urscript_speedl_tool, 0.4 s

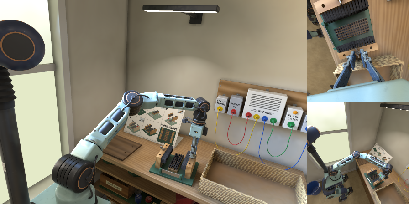R 263 580 899, -1 100 0, 41 0 91, 20. Base. Camera 1481, 2 32 95, 100 -8 0

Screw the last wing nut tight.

speedl(in_tool([0.001, 0.001, -0.029, -0.02, -0.01, -0.02]), a=5)
rq_move(163)
set_base([0.000, 0.000, 0.000])
